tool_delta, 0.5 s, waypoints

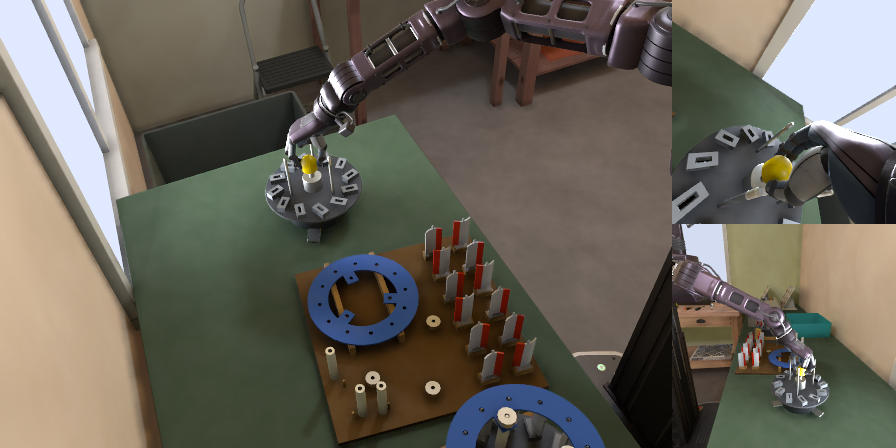R -129 856 972, 0 100 0, -100 0 4, 24, tips 13 20 104, 20 57 106, 6 56 105, -9 36 47, -18 35 43. Base. Camera 1853, -6 73 68, 100 9 0

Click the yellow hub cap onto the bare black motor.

R499499517500500500485t503527490i498486495m499489495r500500500l500500500 B500500500
